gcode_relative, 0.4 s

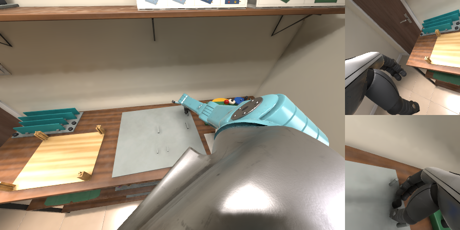R 419 -635 29, 0 0 -100, 15 -99 0, 30, tips 15 24 125, 24 70 126, 7 69 125. L 412 401 463, 0 0 -100, -97 -26 0, 60, tips 15 -9 125, 23 -84 126, 7 -85 126. Base. Head -49 48. Camera 74 -59 704, 45 -51 -74, -75 -66 0

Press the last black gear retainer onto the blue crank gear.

T1 G91 G1 X0.0 Y0.0 Z0.0 A0.0 B0.0 C0.0 S11.0
T1 M100 (thumb) -0.2 5.2 0.0
T1 M100 (index) 0.0 -5.8 0.0
T1 M100 (middle) 0.0 -4.6 0.0
T2 G91 G1 X0.0 Y0.0 Z0.0 A0.0 B0.0 C0.0 S60.2
